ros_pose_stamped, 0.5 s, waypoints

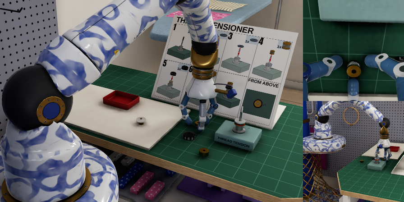R 600 -81 16, 0 0 -100, -88 48 0, 39, tips 0 -27 146, 25 14 147, -24 14 147. Base. Camera -349 -438 551, 80 43 -42, 49 -87 2
pose: {position: {x: 0.5996, y: -0.0814, z: 0.0161}, orientation: {x: -0.512, y: 0.859, z: 0.000, w: 0.001}}
gripper: {position: 0.0394}
thumb: {thumb_x: 0.0000, thumb_y: -0.0273, thumb_z: 0.1462}
index: {index_x: 0.0246, index_y: 0.0137, index_z: 0.1469}
middle: {middle_x: -0.0240, middle_y: 0.0136, middle_z: 0.1470}
base: {forward: 0.0000, left: 0.0000, turn_left: 0.000}

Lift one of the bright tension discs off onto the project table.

pose: {position: {x: 0.5989, y: -0.0929, z: 0.0861}, orientation: {x: -0.512, y: 0.859, z: 0.000, w: 0.001}}
gripper: {position: 0.0429}
thumb: {thumb_x: 0.0000, thumb_y: -0.0293, thumb_z: 0.1472}
index: {index_x: 0.0256, index_y: 0.0148, index_z: 0.1469}
middle: {middle_x: -0.0260, middle_y: 0.0146, middle_z: 0.1470}
base: {forward: 0.0000, left: 0.0001, turn_left: 0.000}
